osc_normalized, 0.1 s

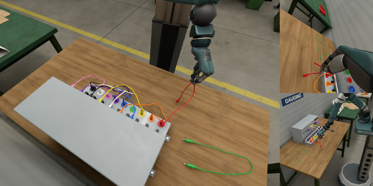R 531 219 1013, 14 -16 -98, 76 64 0, 0, tips 16 38 126, 18 52 126, 6 45 63. Camera 929 135 1447, -51 -20 -83, -35 94 -1

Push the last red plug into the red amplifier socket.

[-0.033, 0.020, -0.012, 0.010, 0.005, 0.009, 1.00, 0.000, 0.000, 0.000, 0.000, 0.000, 0.000, 0.000, 0.000, 0.000]
